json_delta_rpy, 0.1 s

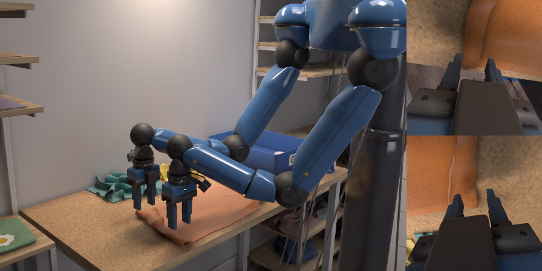R 584 -157 64, 0 0 -100, 85 52 0, 44. L 498 -10 62, 0 0 -100, -85 -52 0, 44. Base. Camera 702 1081 615, -23 -94 -26, -97 24 1

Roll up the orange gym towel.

{"right": {"position": {"x": -1.8, "y": -1.8, "z": -3.3}, "rotation": {"roll": -0.4, "pitch": 1.1, "yaw": 0.0}}, "left": {"position": {"x": 2.5, "y": 0.8, "z": -3.3}, "rotation": {"roll": -0.4, "pitch": 1.0, "yaw": 0.0}}}
